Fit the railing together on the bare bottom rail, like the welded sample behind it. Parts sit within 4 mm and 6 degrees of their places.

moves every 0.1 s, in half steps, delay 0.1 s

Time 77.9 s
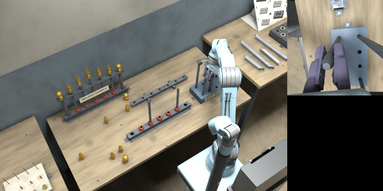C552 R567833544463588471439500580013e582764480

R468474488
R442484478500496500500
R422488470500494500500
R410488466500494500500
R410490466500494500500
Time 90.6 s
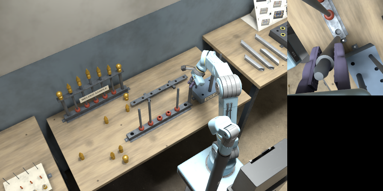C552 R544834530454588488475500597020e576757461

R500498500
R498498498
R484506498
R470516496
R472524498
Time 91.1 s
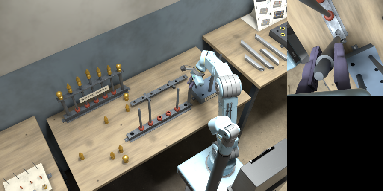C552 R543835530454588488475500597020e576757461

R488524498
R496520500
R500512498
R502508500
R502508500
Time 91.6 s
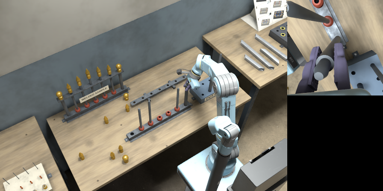C552 R539841529455588488475500597020e574758464

R500510500
R500514500
R500520500
R502522498
R502518498
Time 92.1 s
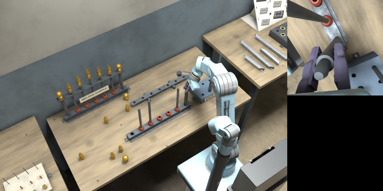C552 R539845529455588488475500597020e573759466

R502514500
hold
R500502500
hold
hold
R500504500500500500513
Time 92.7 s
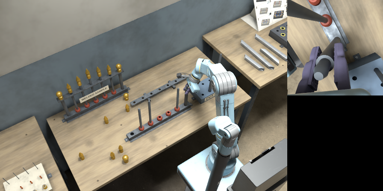C552 R539849529454588488475500597020e573759467

hold
hold
hold
R500498500
R502488504
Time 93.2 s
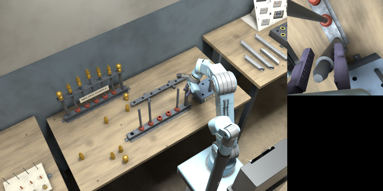C552 R539849529454588488475500597033e573759468

R504472508
R510454508
R516444508
R524450512500504500500
R534462518500508500504
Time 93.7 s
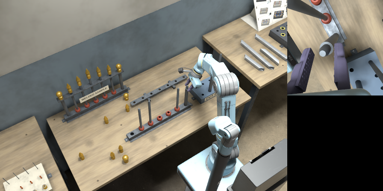C552 R541838531454588488476500597033e574758465

R552468530500518500500
R570474542500528500500
R578478546500532500500
R576482546500536500500
R576488546500536500500
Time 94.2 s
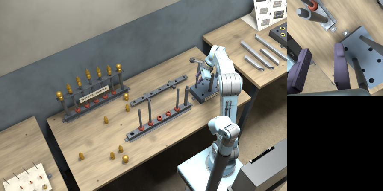C552 R558831541453588499498500600037e578758465

R578496546500536500500
R580506546500534500500
R576512544500530500500
R560514536500520500500
R540510524500512500500
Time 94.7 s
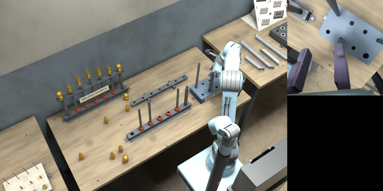C552 R580831554455588513529501596037e582760472

R520506510
R506502502
hold
hold
hold
hold
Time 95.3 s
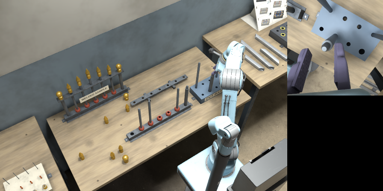C552 R583832556455588514532501595037e583762475

hold
R498500500
hold
hold
hold
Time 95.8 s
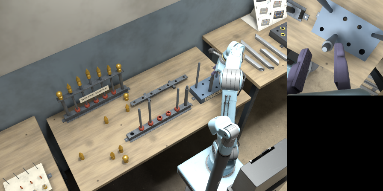C552 R583832556455588514532501595037e583762475

R496520498
R494542496
R492556496e504504512
R494556496
R496546496
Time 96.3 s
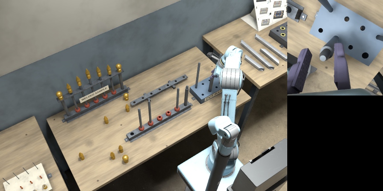C552 R582842555455588514532501595037e583762476

R496534496
R498524496
R500518496
R500508498
hold
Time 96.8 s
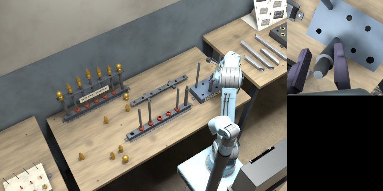C552 R581850554455588514532501595037e583763479

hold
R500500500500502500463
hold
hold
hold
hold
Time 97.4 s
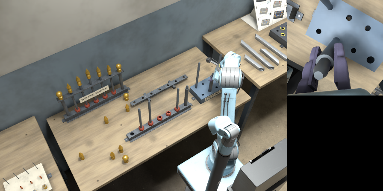C552 R581850554455588515533501594020e583763479

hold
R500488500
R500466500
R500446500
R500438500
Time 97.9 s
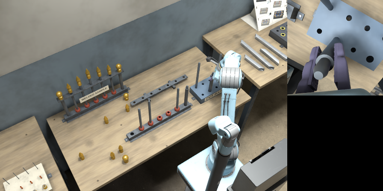C552 R581847554455588515533501594020e583763478

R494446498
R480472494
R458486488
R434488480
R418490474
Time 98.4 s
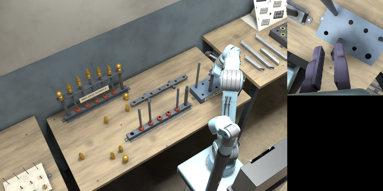C552 R576836553455588515533501594011e581760472

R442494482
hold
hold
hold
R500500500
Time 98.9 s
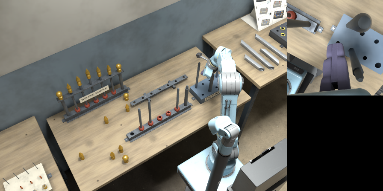C552 R565834549455588515533501594000e579758466

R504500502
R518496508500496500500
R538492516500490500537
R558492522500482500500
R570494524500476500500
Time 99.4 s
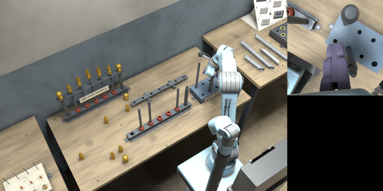C552 R569833551455588513529501596000e580759469

R560498520500482500500
R540500514500490500500
R518500508500494500500
hold
hold
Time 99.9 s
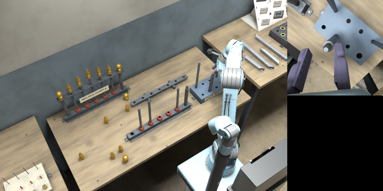C552 R582832556453588507516501599037e584763478

hold
hold
R496520498
R494544496
R492556496
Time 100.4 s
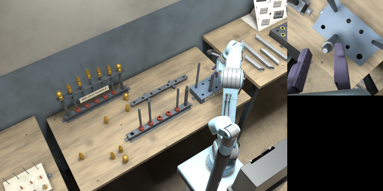C552 R582835556453588507515501599037e584763478

R492556496
R496546496
R500536496
R500526496
R498516496
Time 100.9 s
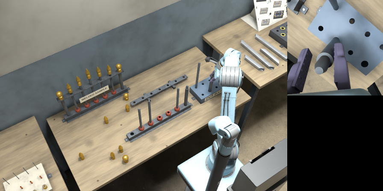C552 R580848554453588507516501599037e583765482

R500508496
hold
hold
R500500500500500500463
hold
hold
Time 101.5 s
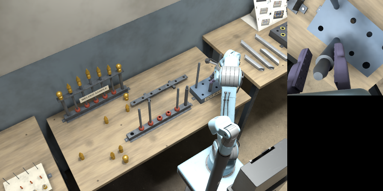C552 R580850554453588507516501599037e583765482

hold
hold
hold
R500496500
R500478500
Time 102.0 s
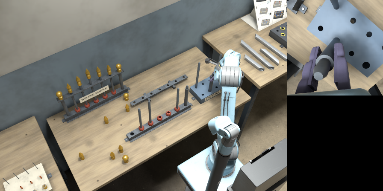C552 R580850554453588507516501599020e583765482

R500454500
R500440500
R498440500
R488454496
R474472490500502500500
